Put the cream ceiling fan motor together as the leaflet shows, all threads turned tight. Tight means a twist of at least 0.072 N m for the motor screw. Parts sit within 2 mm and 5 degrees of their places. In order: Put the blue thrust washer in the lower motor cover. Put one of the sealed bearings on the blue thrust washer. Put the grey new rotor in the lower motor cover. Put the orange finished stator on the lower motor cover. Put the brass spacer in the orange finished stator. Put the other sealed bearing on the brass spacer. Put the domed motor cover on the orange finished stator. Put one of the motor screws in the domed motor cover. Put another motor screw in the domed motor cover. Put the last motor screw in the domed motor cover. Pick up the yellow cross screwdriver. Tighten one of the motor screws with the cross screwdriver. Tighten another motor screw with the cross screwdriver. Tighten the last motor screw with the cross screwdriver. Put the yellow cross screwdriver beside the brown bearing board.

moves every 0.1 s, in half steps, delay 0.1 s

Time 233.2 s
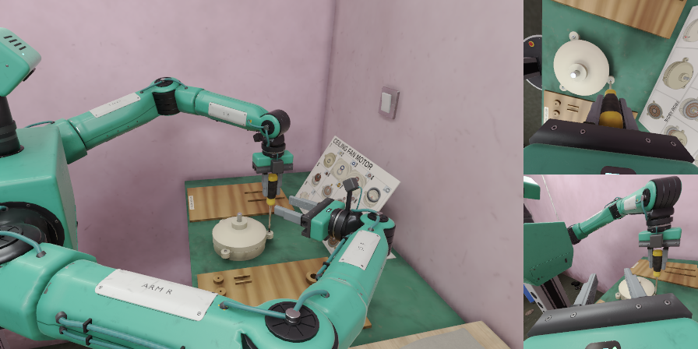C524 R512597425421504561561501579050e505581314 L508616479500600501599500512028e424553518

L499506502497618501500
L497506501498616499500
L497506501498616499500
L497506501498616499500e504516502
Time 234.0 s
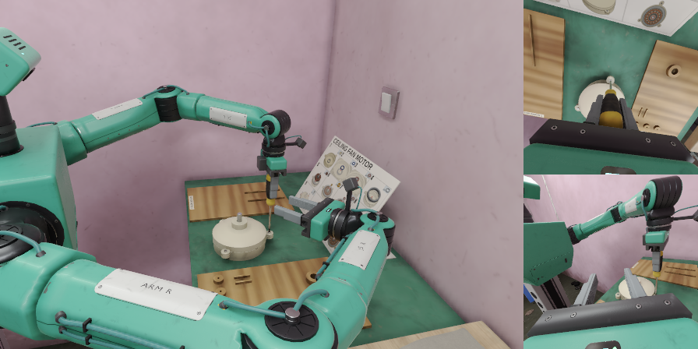C524 R512597425421504561561501579050e505581314 L508616479500600501517501401028e425559520

L497492501498462499500
L497492501501416498500
L497494501501392498500
L497496501501386498500e501484494
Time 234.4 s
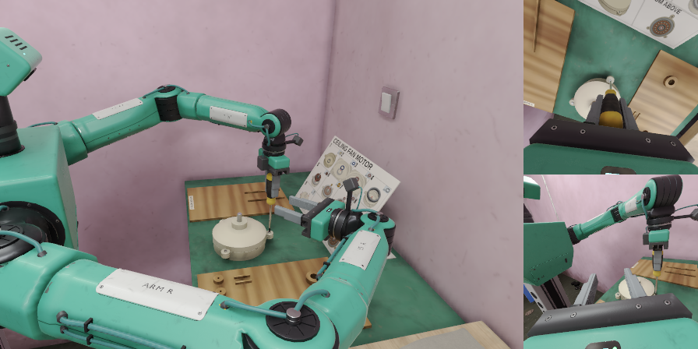C524 R512597425421504561561501579050e505581314 L508615479500600500561500421028e425557520

L496498503500386500500
L496498503500386500500
L496498503500386500500
L497496501503386499500e502484490
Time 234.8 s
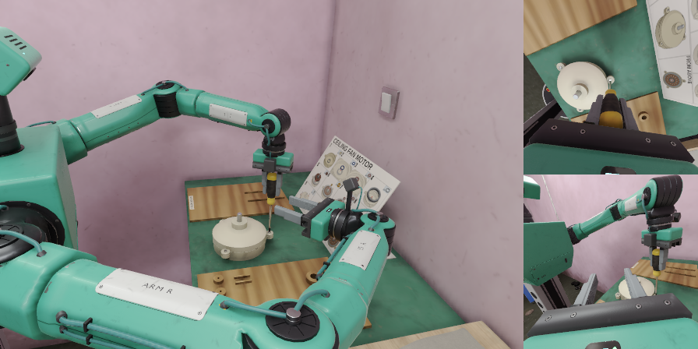C524 R513597425421504561561501579050e505581314 L508615479500600500599500490028e424554519

L496498500503386499500
L494498499500386500500
L495498502500386500500e500484491
L496498503500386500500
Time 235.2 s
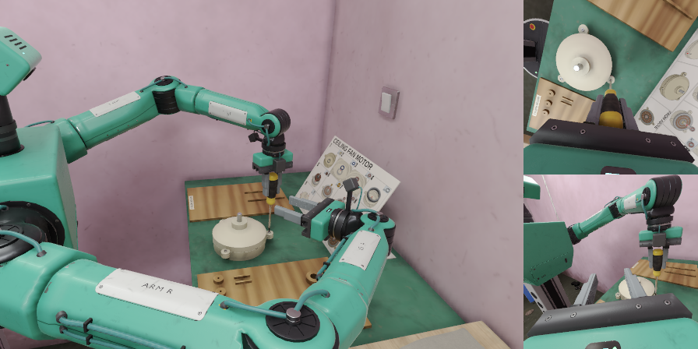C524 R513597425421504561561501579050e505581314 L508615479500600500575500566028e424550518

L496498503502388501500
L496496500503386499500
L496498500503386499500
L496498500500386500500e502478486
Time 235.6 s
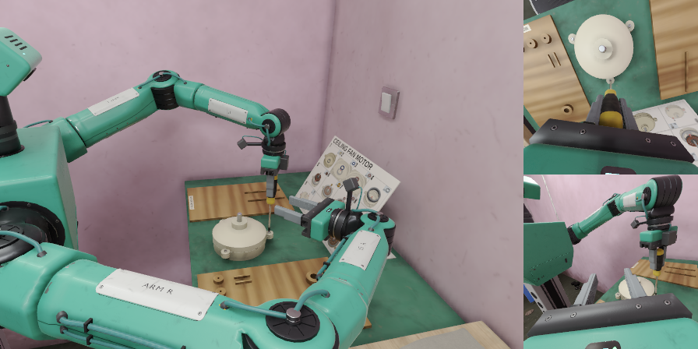C524 R513597425421504561561501579050e505581314 L508615479500600501503499600028e423546516

L496498500500386500500
L496496500500388500500
L496498498503388499500
L497498501502386501500
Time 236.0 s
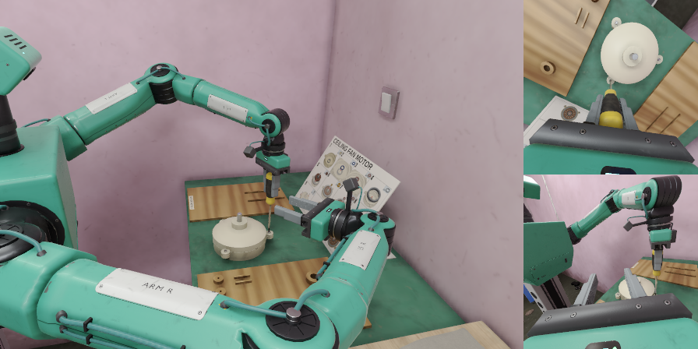C524 R513597425421504561561501579050e505581314 L508615479500600500430500571028e423541513

L497498501500386500500
L497496501500386500500e505476476
L497498501503386499500
L498498499503392499500
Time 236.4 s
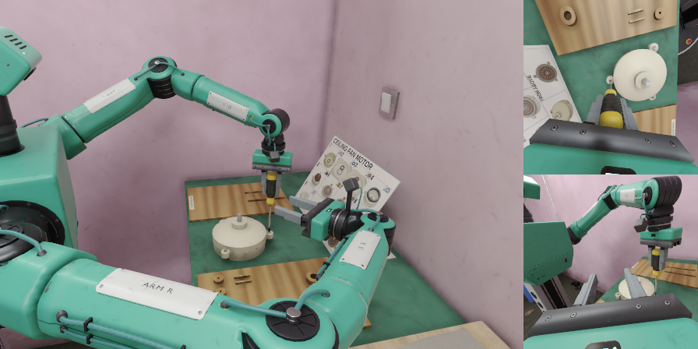C524 R513597425421504561561501579050e505581314 L508615479500600500400500497028e423535509

L496504498500432500500
L497508501
L496506503500496500500
L497506501
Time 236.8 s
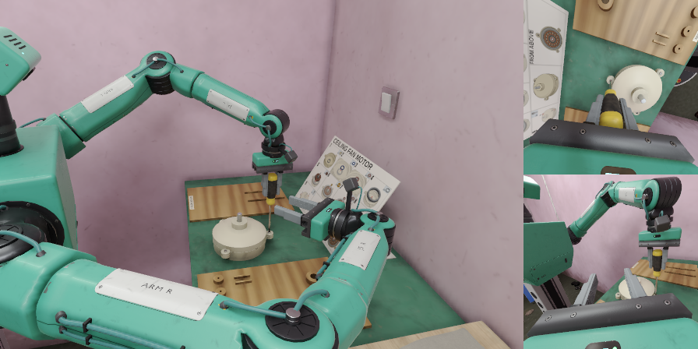C524 R512597425421504561561501579050e505581314 L508616479500600500406500467028e423533507

hold
hold
L497506501498546499500
L495506502498592499500
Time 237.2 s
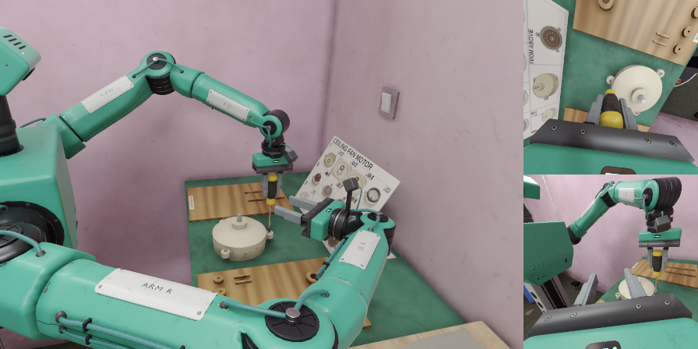C524 R512597425421504561561501579050e505581314 L508616479500600500403500477028e424534507

L495506502497616501500
L496506503497616501500
L497506501497616501500e506534516
L495506502497618501500
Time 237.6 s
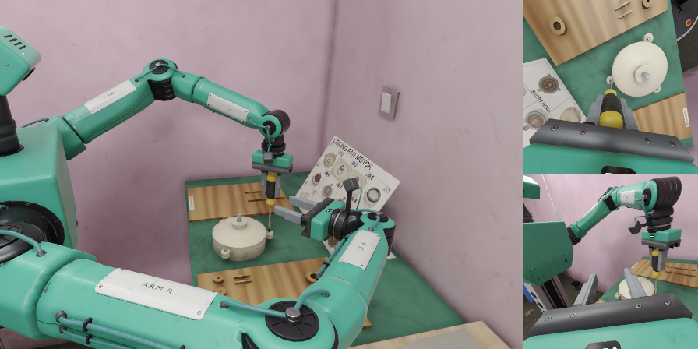C524 R512597425421504561561501579050e505581314 L508616479500600500416500555028e424540512

L495506502498618499500
L495506502498616499500
L496506503497616501500
L497506501499616502500e507530508
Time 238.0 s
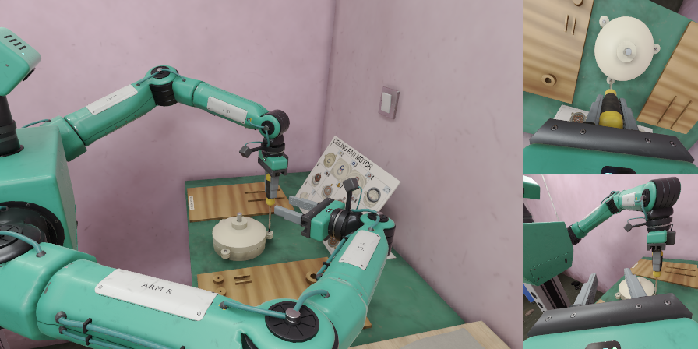C524 R512597425421504561561501579050e505581314 L508616479500600500483500599028e423545515

L497506501499616502500
L497506501500614500500
L496506503497596501500
L496506503497578501500
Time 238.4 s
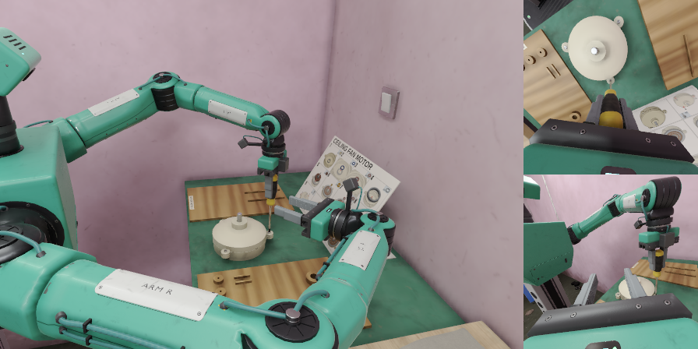C524 R512597425421504561561501579050e505581314 L508616479500600501556499583028e424549517

L496506503497566501500e505518503
L497506501500564500500
L497506501500564500500
L497506501500564500500
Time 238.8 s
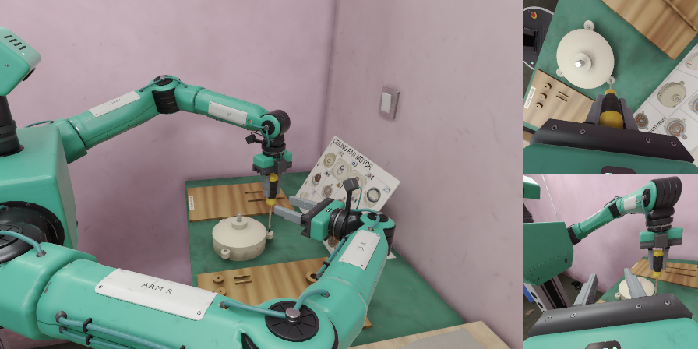C524 R512597425421504561561501579050e505581314 L508616479500600501587500550028e424551518

L496506503498562499500
L496506503498562499500
L497506501498564499500
L499506502500564500500e505512498
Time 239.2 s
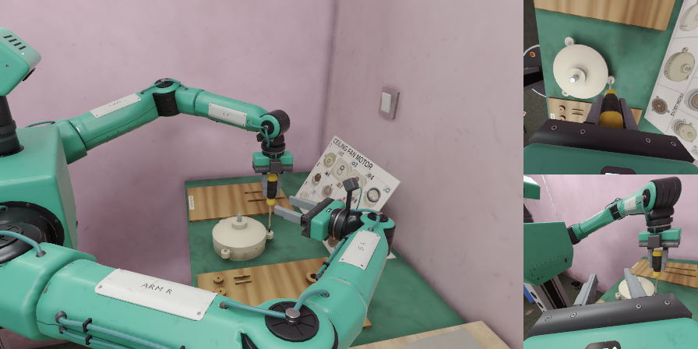C524 R512597425421504561561501579050e505581314 L508616479500600500600500509028e424554519

L499506502500564500500
L497506501500562500500
L497506501498562499500
L497506501498562499500
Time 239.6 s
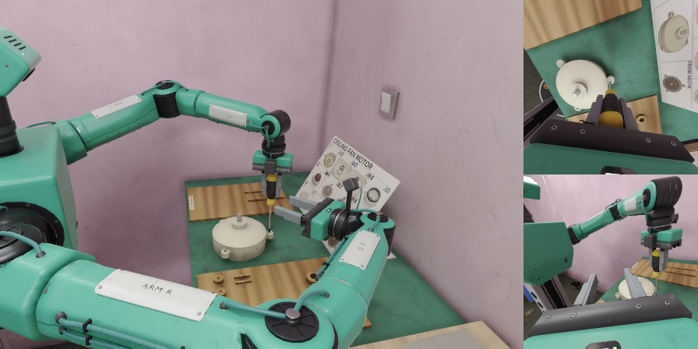C524 R512597425421504561561501579050e505581314 L508616479500600500594500466028e424555519

L497498501500492500500
hold
hold
hold
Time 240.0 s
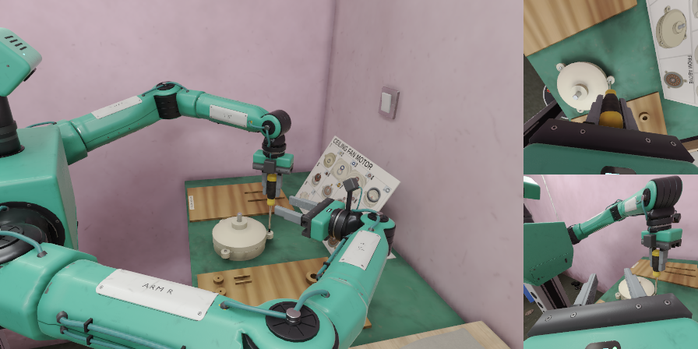C524 R513597425421504561561501579050e505581314 L508616479500600501595501469028e425555519

hold
L497466501
L496430498498502499500
L493402492499510497500
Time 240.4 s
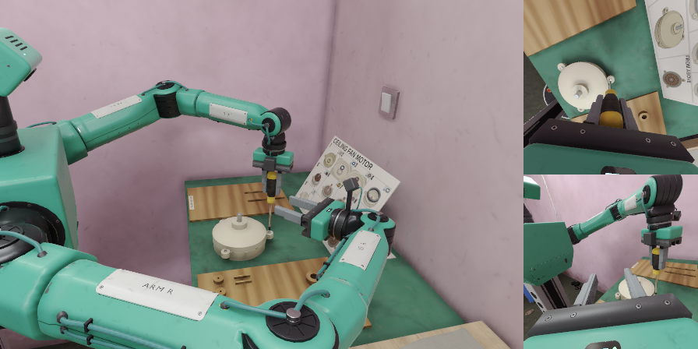C524 R513597425421504561561501579050e505581314 L508610479500600500595500469028e424553519

L486400482501520498500e497456483
L474414457500524500500e499454478
L464438430500524500500
L455464413500524500500
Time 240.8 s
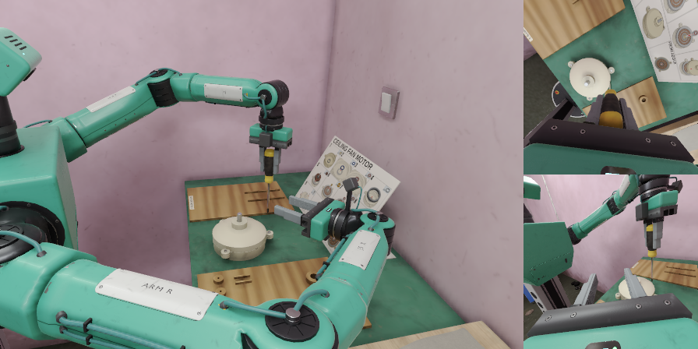C524 R512597425421504561561501579050e505581314 L504592471501600500589499455028e422543516

R494498504 L449484405499524502500
R474498519 L448492405499524502500
R450498536 L450494410500522500500
R436498547 L458494425
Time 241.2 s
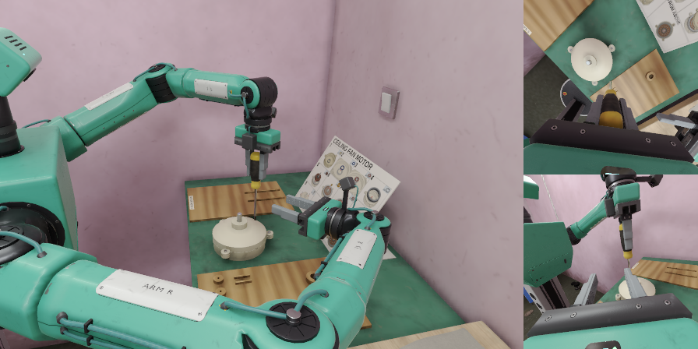C524 R508597428421504561561501579050e505582315 L494590451501600500580500440028e424540512

R432498550e506500520 L466496444
R431500552e508496526 L481496471
R433498548 Le503498495
R442498543 L497498501
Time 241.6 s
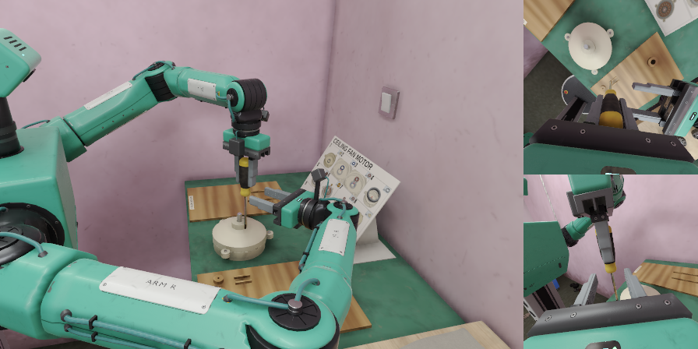C524 R495597439421504561561500579050e506581319 L490590443500600500579500439028e425539509

R453498533500500500465
R472500518 L496500498500502500500
R489498506
L498498499
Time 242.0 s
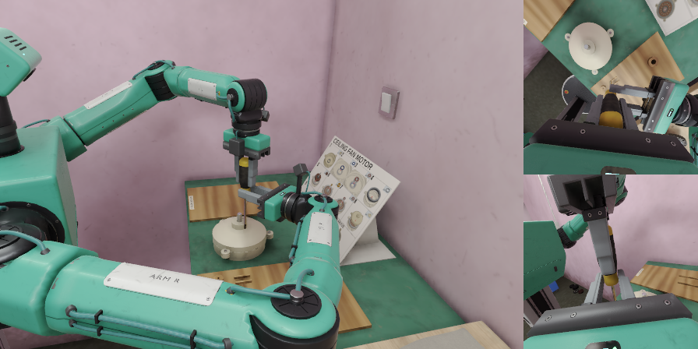C524 R489597443421504561561500579026e507581321 L490590443500600500579500439028e425539509

hold
hold
L497498501498500499519
hold
hold
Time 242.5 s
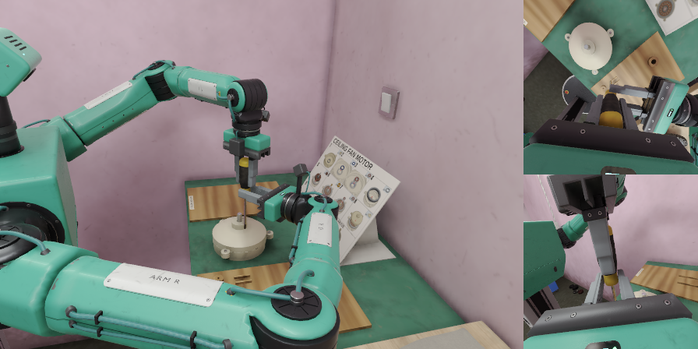C524 R489597443421504561561501579026e507581321 L490590443500600500579500439041e425539509

R497496501
L497480501
L497450501
L496422500
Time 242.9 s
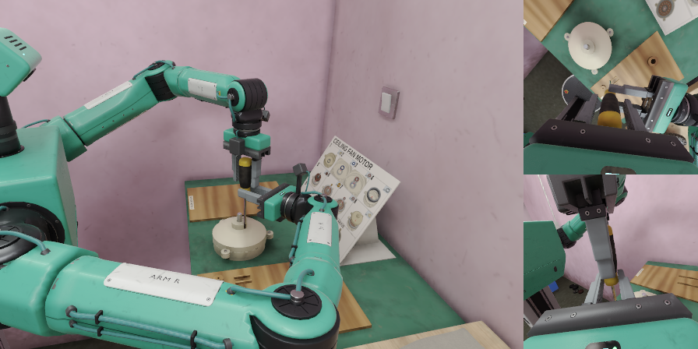C524 R489597443421504561561500579026e507581321 L490587443500600500579500439047e424537508

L495406502
L484418521e478466501
L459454554
R498508490498496490500 L442484581
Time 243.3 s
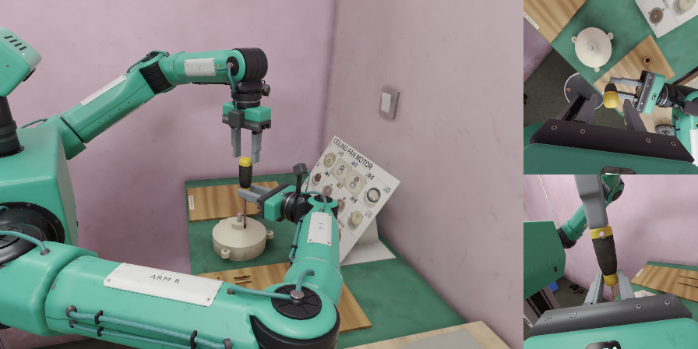C524 R489597443421504561561500579026e507581321 L489571446500600500579499439047e419531510

R500524471494490475500 L436496589
R504538449490482460500 L438498586
R506548432490478451500 L440498580e435512562
R507550428490476447500 L447498570e440510552
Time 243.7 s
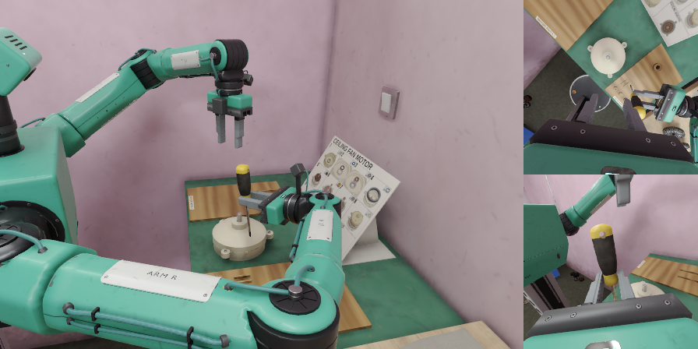C524 R490603436418523553553493584026e506576318 L476570464501600499579499439047e405533525

R510550427488476446500 L456498557e453510540
R513550429486476445500 L470500537
R513550429488476446500 L485500517
R515550430488476446500e488464479
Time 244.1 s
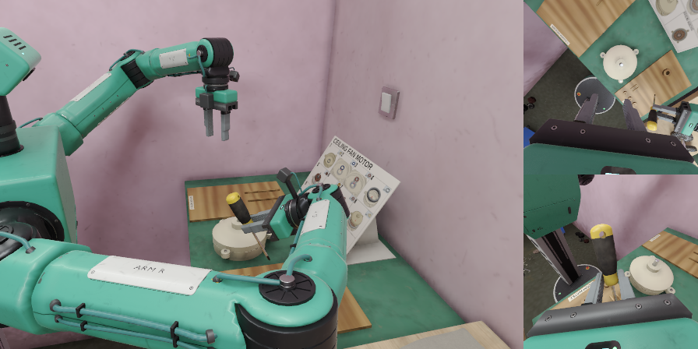C524 R492614421426557536533483593026e503568312 L468570474501600500579499439047e398535531

R516548433488476446500
R516550437488476446500
R516556439488476446500
R516562443487476448500
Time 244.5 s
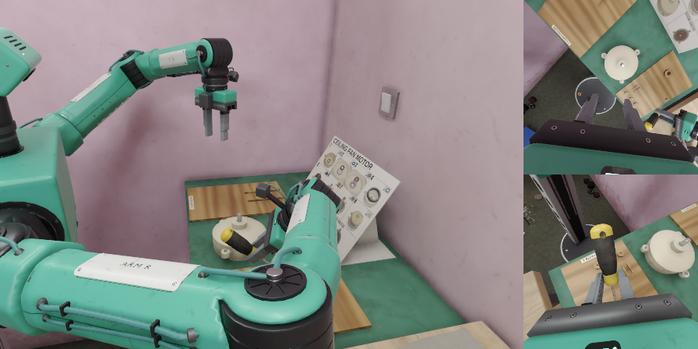C524 R496625407449584519509483598026e500563306 L468570474500600500579499439047e398535531

R518568447487476448500e493486488
R519568451488476446500e494486490
R519566456488476446500e496492494
R514560467492482456500e500502500
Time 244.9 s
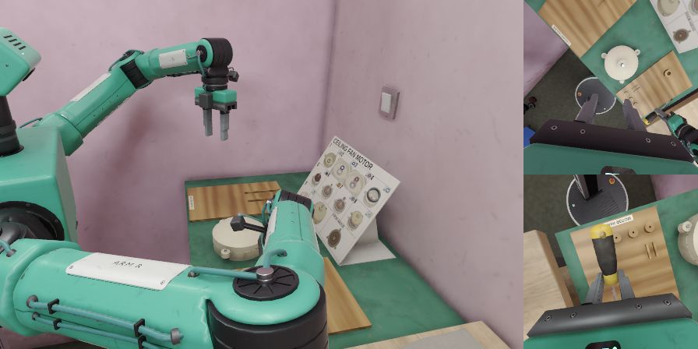C524 R500639395482598505487493599026e499560304 L469570474500600500579500439047e398535531

R508558477495488473500e505510509
R503558488497494488500
R500558496498498495500
R498544499
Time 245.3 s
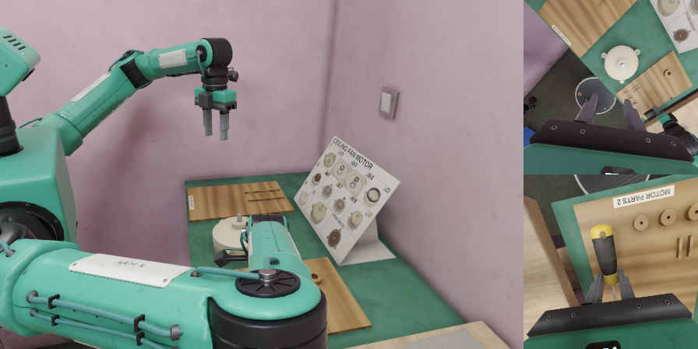C524 R502652391499600500478500598026e500563305 L468570474500600500579500439047e398535531

R498522499
hold
R497496501
hold
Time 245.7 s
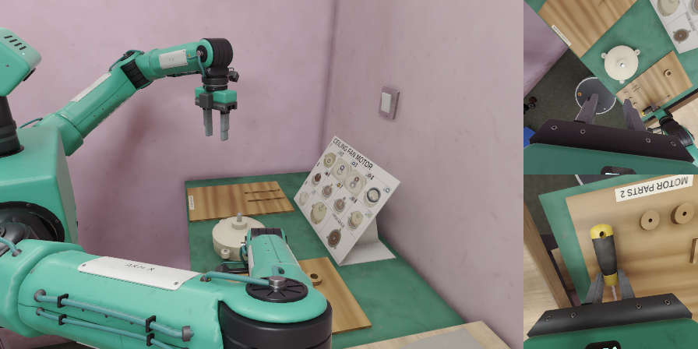C524 R502657391500600500478500598026e500565305 L468570474500600500579500439047e398535531

hold
hold
L498498499
R499496502 L498498499
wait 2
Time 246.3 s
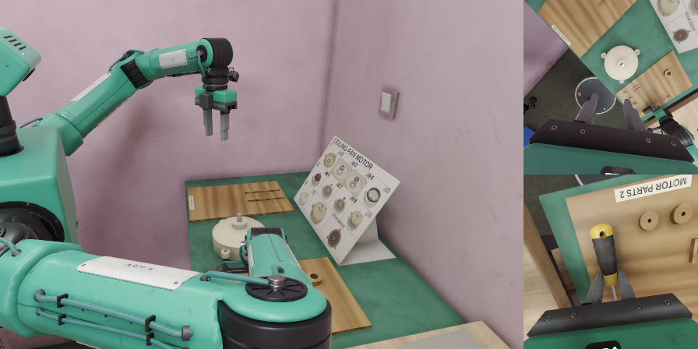C524 R502656391500600500478500598026e501565306 L469570474500600500579500439047e398535531

R498498499
hold
R498502499
R498506499
R497510501
R497510501
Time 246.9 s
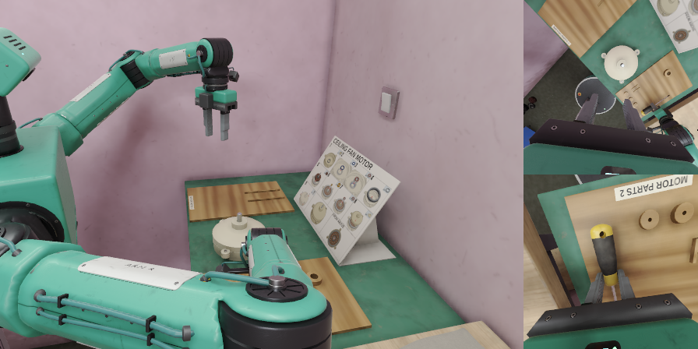C524 R502657391500600500478500598026e501566306 L469570474500600500579500439047e398535531

R497510501
R498498499
hold
hold
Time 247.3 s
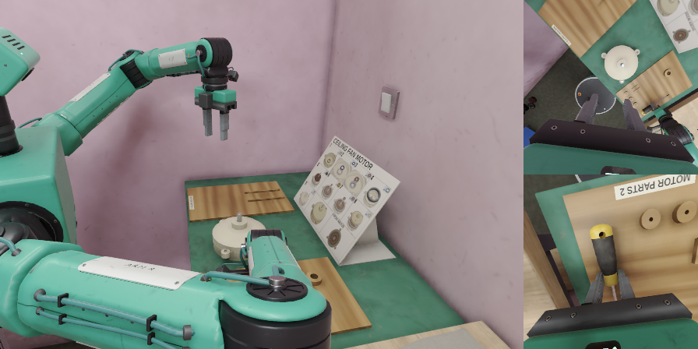C524 R502658391500600500478500598026e501566306 L469570474500600500579500439047e398535531

R496498500
hold
hold
R498498499500500500518
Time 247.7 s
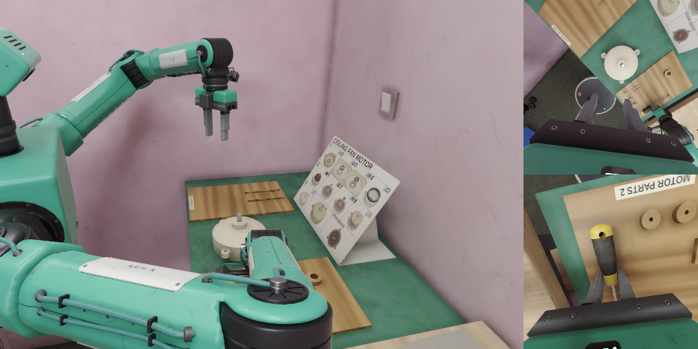C524 R502658391500600500478500598026e501566306 L469570474500600500579500439047e398535531

hold
hold
R497498501
R497482501
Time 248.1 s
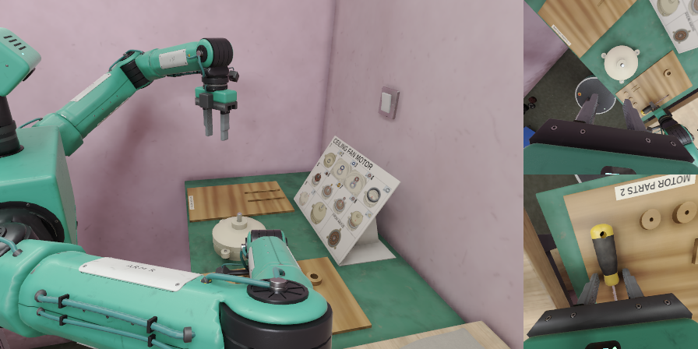C524 R502658391500600500478500598044e501566306 L469570474500600500579500439047e398535531

R497454501
R498426499
R496410498
R496404498e485460489
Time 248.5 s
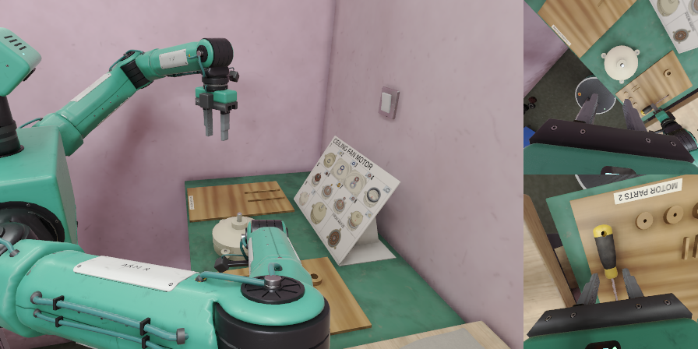C524 R502647391500600500478500598044e498561303 L469570474500600500579500439047e398535531

R497404501e486458491
R497414501e488466497
R496432498e490476493
R496456498
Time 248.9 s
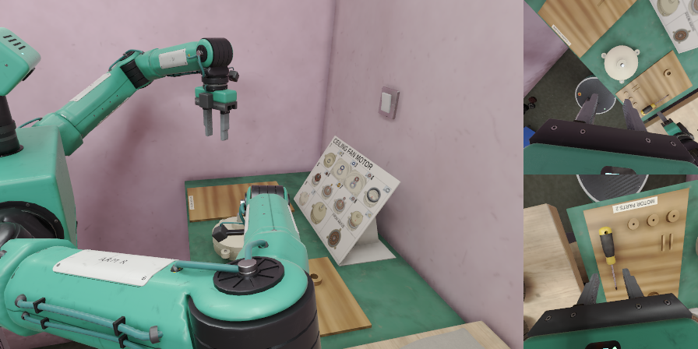C524 R502629391500600500478500598044e495554300 L469570474500600500579500439047e398535531

hold
hold
hold
hold
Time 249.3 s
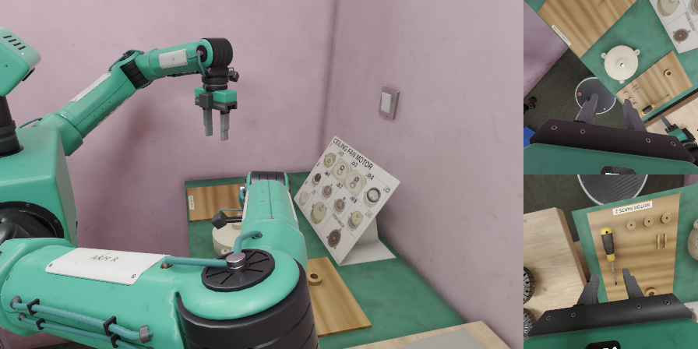C524 R502625391500600500478500598044e495553300 L469570474500600500579500439047e398535531

hold
hold
hold
hold
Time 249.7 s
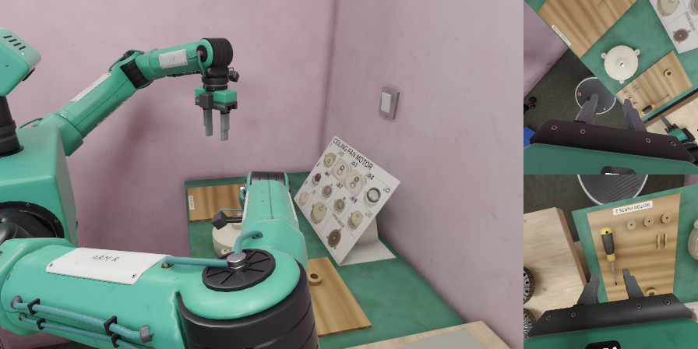C524 R502625391500600500478500598044e495553300 L469570474500600500579500439047e398535531

hold
hold
hold
hold
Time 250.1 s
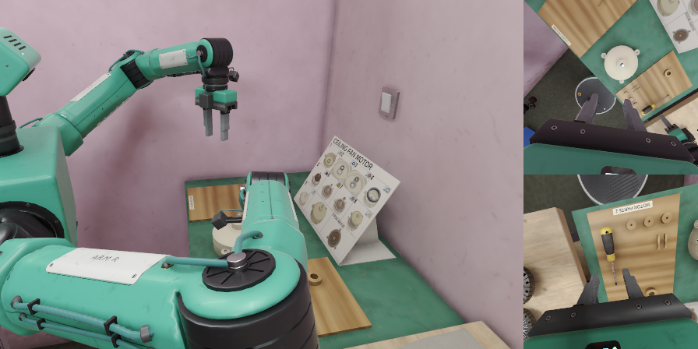C524 R502625391500600500478500598044e495553300 L469570474500600500579500439047e398535531

done
